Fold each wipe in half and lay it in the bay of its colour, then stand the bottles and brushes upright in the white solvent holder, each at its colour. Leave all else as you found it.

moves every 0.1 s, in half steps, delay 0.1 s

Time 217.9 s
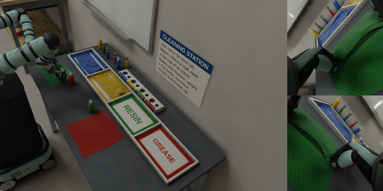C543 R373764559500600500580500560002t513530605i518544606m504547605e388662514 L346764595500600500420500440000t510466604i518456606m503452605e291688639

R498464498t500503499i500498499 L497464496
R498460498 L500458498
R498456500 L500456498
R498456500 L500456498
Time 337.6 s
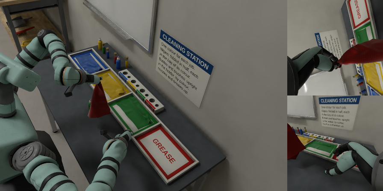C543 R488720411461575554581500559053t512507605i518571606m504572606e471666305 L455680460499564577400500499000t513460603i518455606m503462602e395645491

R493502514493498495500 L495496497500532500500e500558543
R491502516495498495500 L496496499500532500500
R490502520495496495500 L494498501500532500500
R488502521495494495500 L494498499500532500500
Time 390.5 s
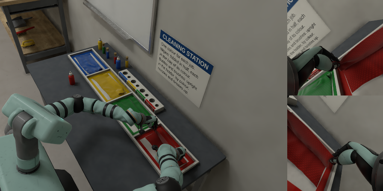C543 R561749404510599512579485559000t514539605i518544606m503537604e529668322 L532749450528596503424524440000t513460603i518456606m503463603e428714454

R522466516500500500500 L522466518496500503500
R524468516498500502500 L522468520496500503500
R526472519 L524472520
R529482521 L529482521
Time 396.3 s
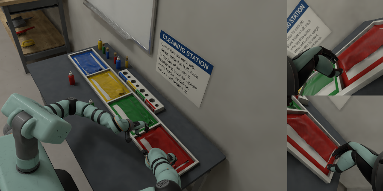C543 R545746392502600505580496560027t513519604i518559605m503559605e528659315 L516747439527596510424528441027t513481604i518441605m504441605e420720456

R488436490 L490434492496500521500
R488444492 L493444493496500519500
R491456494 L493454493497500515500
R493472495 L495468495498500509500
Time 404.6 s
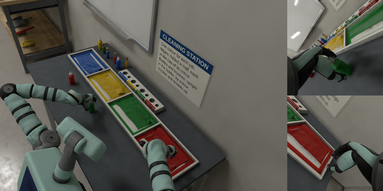C543 R542729390501600505580496560027t513519604i518559605m503559605e527676299 L438753489507599515461517410059t513497604i518425605m504425605e353697448

L500496498
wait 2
Lt500495500i500505500m500503500
Lt500493500i500507500m500505500
Lm500505500
L500496498t500495500i500506500m500505500
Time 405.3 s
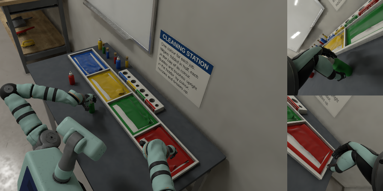C543 R542729390501600505580496560027t513519604i518559605m503559605e527676299 L438753489506599515461517410050t513492604i518430605m504428605e353697449

Lt500495500i500505500m500505500
Li500505500m500505500
Lt500496500i500505500m500505500
Lt500496500m500505500
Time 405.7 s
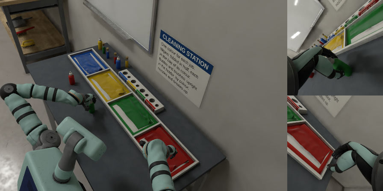C543 R542729390501600505580496560027t513519604i518559605m503559605e527676299 L438753489506599515461517410039t513487604i518436605m504434605e353697449

Lt500496500i500504500m500505500
Lt500496500i500504500m500505500
Lt500501500i500499500m500505500
Lt500498500i500501500m500501500
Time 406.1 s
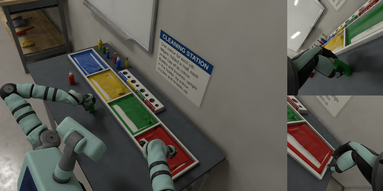C543 R542729390501600505580496560027t513519604i518559605m503559605e527676299 L438753489506599515461517410032t513484604i518439605m504439605e353697449

Lt500491498i499505499m500501499
Lt501484497i499509498m500503498
Lt501489498i499506499m500503499
Lt501489498i500507499m500505499
Lt501489498
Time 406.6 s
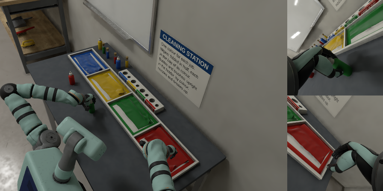C543 R542729390501600505580496560027t513519604i518559605m503559605e527677299 L438753489506599515461517410030t513483604i518440605m504440605e353697449

Lt501488498i500508499
hold
L500494498t501487498
L500482498i499508498
L500468500e501506504
L502454500e501508506
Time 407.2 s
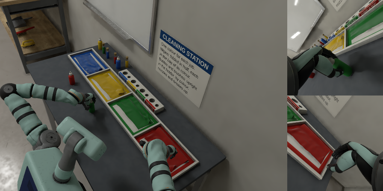C543 R542729390501600505580496560027t513519604i518559605m503559605e527677299 L438750490506599515461517410030t513483605i518440605m504440605e353697448

L507444503t501486497i500508498
L526444517500504500500t501484496i500509497m500505498
L547452529500506500500
L560468537500508500500
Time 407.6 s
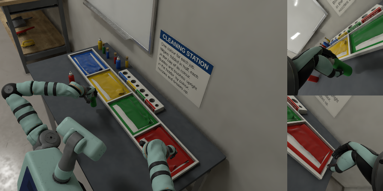C543 R542729390501600505580496560027t513519604i518559605m503559605e527677299 L442739492507599515459516410030t513483604i518441605m503440605e354698451

L567482542502510500500
L570490543502512500500
L569494541502512498500
L571496539502512498500
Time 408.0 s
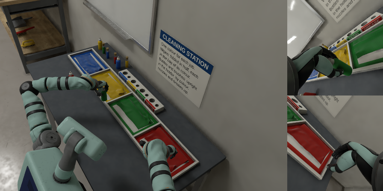C543 R542729390501600505580496560027t513519604i518559605m503559605e527677299 L457736502507599514452516414030t513482604i518440605m503440605e367706465

L571498539502510500500
L573498540504510499500e579540537
L573496538504512497500
L573496537502510498500
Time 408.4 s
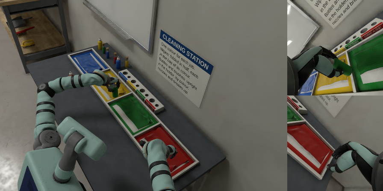C543 R542729390501600505580496560027t513519604i518559605m503559605e527676299 L474736512509599513445516418030t513482604i518440605m503440605e383715475

L573498538502510500500
L573498540504510499500
L573498540504508497500
L573496538504508497500
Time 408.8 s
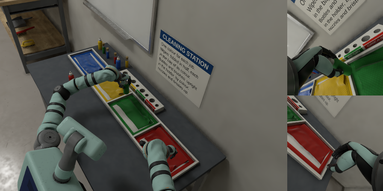C543 R542729390501600505580496560027t513519604i518559605m503559605e527676299 L490737521510599512439515423030t513482604i518440605m503440605e401721479

L571496539504508499500
L564500536504506497500
L558504533504506497500
L546506527
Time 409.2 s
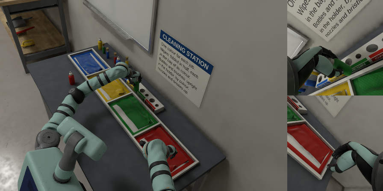C543 R542729390501600505580496560027t513519604i518559605m503559605e527676299 L505738530511599511434515426030t513482604i518440605m503440605e420724477

L537510521504502499500
L526508517504502499500
L516504511504502499500
L507498505
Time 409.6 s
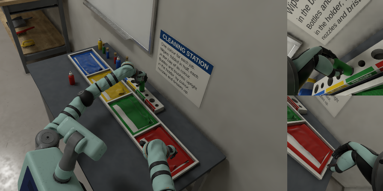C543 R543729390501600505580496560027t513519604i518559605m503559605e527676299 L513741535511599511432515428030t513482604i518440605m503440605e434723472

L500496500
hold
hold
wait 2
L495496493
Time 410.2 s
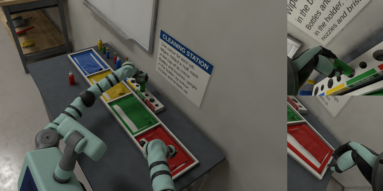C543 R542729390501600505580496560027t513519604i518559605m503559605e527676299 L514741536511599512432516428030t513482604i518440605m503440605e436722471

hold
L495496495
hold
hold
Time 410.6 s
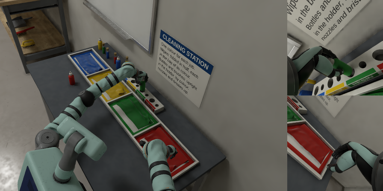C543 R542729390501600505580496560027t513519604i518559605m503559605e527676299 L514741535511599512432516428030t513482604i518440605m503440605e435722472

L499498496498500502500
L500502498497500505500
L499504496497500505500
L499506496499500504500
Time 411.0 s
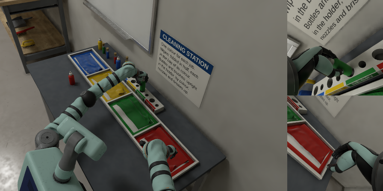C543 R542729390501600505580496560027t513519604i518559605m503559605e527676299 L514742536509599510432514428030t513482604i518440605m503440605e438722470

L499508496
L497508495t500484496i499509498
L495512495
L495516495
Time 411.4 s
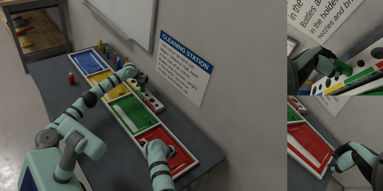C543 R542729390501600505580496560027t513519604i518559605m503559605e527676299 L515745536507599510432512428030t512482604i518440605m503440605e439722469

L497516495
L497516495
L497514495
L497510495
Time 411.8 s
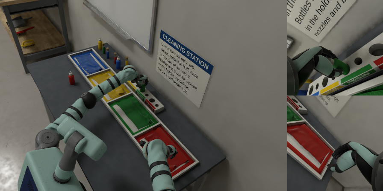C543 R542729390501600505580496560027t513519604i518559605m503559605e527676299 L514749536507599510432512428030t512482604i517440605m503440605e438725471

L495508495
L495504497
hold
L497496495
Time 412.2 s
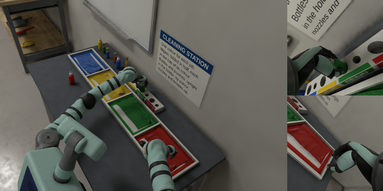C543 R542729390501600505580496560027t513519604i518559605m503559605e527676299 L514751536508599510432512428030t512482604i517440605m503440605e437726471

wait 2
Lt501488497i500507499m500504499
Lt500496500i500502500m500501500
Lt500501500i500499500m500499500
Lt500501500i500499500m500499500
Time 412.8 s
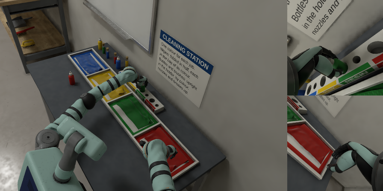C543 R542729390501600505580496560027t513519604i518559605m503559605e527676299 L514751535508599510432512428031t512483604i518440605m503439605e437727471

Lt500501500i500498500m500498500
Lt500502500i500498500m500498500
Lt500506500i500494500m500495500
Lt501511500i500489500m500489500
hold
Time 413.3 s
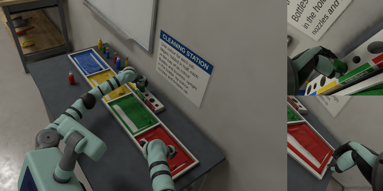C543 R542729390501600505580496560027t513519604i518559605m503559605e527676299 L514751535508599510432512428041t512488605i518434605m503434605e437727471

Li500494500
hold
hold
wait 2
L497482496
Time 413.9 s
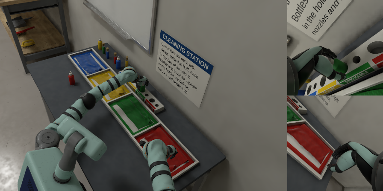C543 R542729390501600505580496560027t513519604i518559605m503559605e527676299 L514751535508599510432512428057t513496605i518426605m503426605e437727471

L497464495
L495450493
L493442493
L488432490501498496500
